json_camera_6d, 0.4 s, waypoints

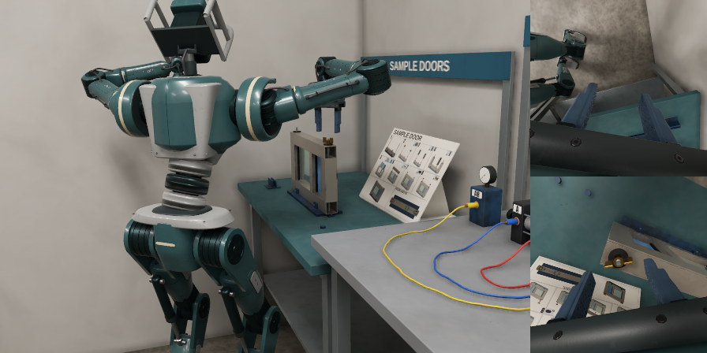R 214 -163 1731, 4 97 22, -75 -12 65, 64. L -315 -210 1927, 4 97 23, 25 -23 94, 54. Base. Camera 546, -4 -97 -22
{"right": {"position": [0.214, -0.163, 1.731], "rotation": [-0.664, 0.193, -0.723, -0.747, -0.121, 0.654], "gripper": 0.064}, "left": {"position": [-0.315, -0.210, 1.927], "rotation": [-0.968, -0.021, 0.251, 0.249, -0.228, 0.941], "gripper": 0.054}, "base": [0.000, 0.000, 0.000]}

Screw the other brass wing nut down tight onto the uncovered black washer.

{"right": {"position": [0.213, -0.187, 1.726], "rotation": [-0.670, 0.192, -0.717, -0.742, -0.122, 0.660], "gripper": 0.064}, "left": {"position": [-0.316, -0.211, 1.927], "rotation": [-0.968, -0.016, 0.252, 0.249, -0.228, 0.941], "gripper": 0.054}, "base": [0.000, 0.000, 0.000]}
